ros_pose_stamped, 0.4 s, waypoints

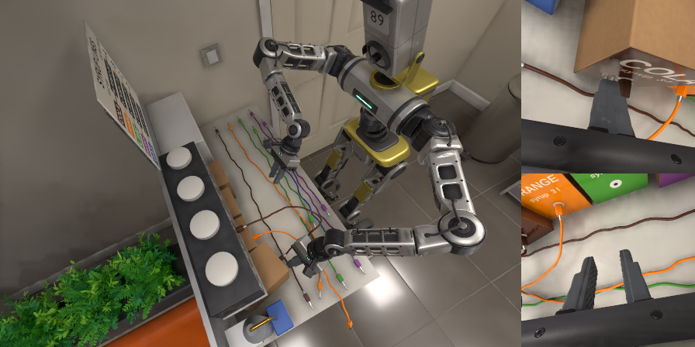R 480 5 1027, 58 13 -81, -2 -98 -18, 27. L 580 282 938, 60 -19 -78, 13 -94 33, 0. Base. Camera 660 432 1821, -16 -50 -85, -88 47 -12
right_pose: {position: {x: 0.4796, y: 0.0054, z: 1.0271}, orientation: {x: -0.949, y: 0.038, z: -0.301, w: 0.082}}
right_gripper: {position: 0.0268}
left_pose: {position: {x: 0.5799, y: 0.2821, z: 0.9383}, orientation: {x: 0.936, y: 0.115, z: 0.302, w: 0.138}}
left_gripper: {position: 0.0000}
base: {forward: 0.0000, left: 0.0000, turn_left: 0.000}

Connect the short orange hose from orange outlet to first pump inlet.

right_pose: {position: {x: 0.4795, y: 0.0055, z: 1.0267}, orientation: {x: -0.949, y: 0.038, z: -0.301, w: 0.082}}
left_pose: {position: {x: 0.5990, y: 0.2912, z: 0.9325}, orientation: {x: 0.936, y: 0.098, z: 0.303, w: 0.151}}
left_gripper: {position: 0.0002}
